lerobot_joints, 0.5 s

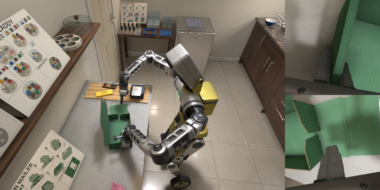R joints 95 51 -102 98 100 -58 41, 501 -170 114, 19 37 -91, 10 -93 -35, 0. L joints 90 38 -113 99 62 -59 77, 515 164 21, 38 1 -92, 6 -100 1, 9. Torso joints 441. Base. Camera 416 799 1156, -6 -70 -71, -100 9 0
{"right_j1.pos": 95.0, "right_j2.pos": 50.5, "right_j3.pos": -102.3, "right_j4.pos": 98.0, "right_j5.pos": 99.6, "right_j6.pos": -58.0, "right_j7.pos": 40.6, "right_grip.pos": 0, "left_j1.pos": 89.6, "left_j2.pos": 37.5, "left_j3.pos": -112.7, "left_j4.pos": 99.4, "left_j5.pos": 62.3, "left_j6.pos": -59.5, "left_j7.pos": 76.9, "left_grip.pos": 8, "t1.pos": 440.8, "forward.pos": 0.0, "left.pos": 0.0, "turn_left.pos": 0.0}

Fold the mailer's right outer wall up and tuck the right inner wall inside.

{"right_j1.pos": 81.9, "right_j2.pos": 57.9, "right_j3.pos": -95.9, "right_j4.pos": 75.9, "right_j5.pos": 126.2, "right_j6.pos": -69.2, "right_j7.pos": 3.1, "right_grip.pos": 0, "left_j1.pos": 87.9, "left_j2.pos": 41.9, "left_j3.pos": -111.5, "left_j4.pos": 100.6, "left_j5.pos": 61.8, "left_j6.pos": -52.7, "left_j7.pos": 76.6, "left_grip.pos": 1, "t1.pos": 441.4, "forward.pos": 0.0, "left.pos": 0.0, "turn_left.pos": 0.0}
